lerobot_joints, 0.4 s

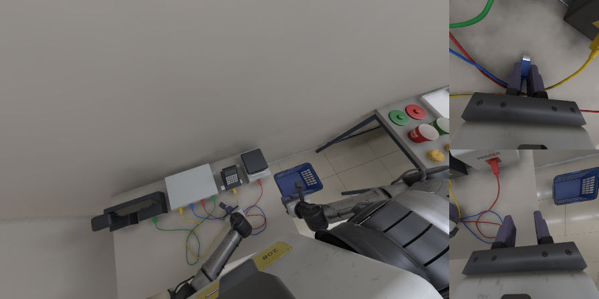R joints -26 67 -63 131 -29 -64 103, 96 -315 161, 42 -7 -91, -16 -99 0, 36. L joints -8 4 -68 82 -33 -72 86, 181 -46 19, 44 6 -90, 15 -99 0, 15. Torso joints 653. Camera 209 -26 926, 32 -17 -93, -47 -88 0
{"right_j1.pos": -25.7, "right_j2.pos": 67.5, "right_j3.pos": -63.2, "right_j4.pos": 131.0, "right_j5.pos": -28.8, "right_j6.pos": -63.8, "right_j7.pos": 102.6, "right_grip.pos": 38, "left_j1.pos": -7.8, "left_j2.pos": 4.1, "left_j3.pos": -68.1, "left_j4.pos": 81.9, "left_j5.pos": -33.0, "left_j6.pos": -71.5, "left_j7.pos": 85.9, "left_grip.pos": 16, "t1.pos": 652.8}

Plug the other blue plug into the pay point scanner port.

{"right_j1.pos": -25.7, "right_j2.pos": 67.5, "right_j3.pos": -63.2, "right_j4.pos": 131.2, "right_j5.pos": -28.8, "right_j6.pos": -63.9, "right_j7.pos": 102.6, "right_grip.pos": 38, "left_j1.pos": -8.6, "left_j2.pos": 6.5, "left_j3.pos": -68.4, "left_j4.pos": 92.4, "left_j5.pos": -31.8, "left_j6.pos": -78.5, "left_j7.pos": 81.7, "left_grip.pos": 0, "t1.pos": 651.9}
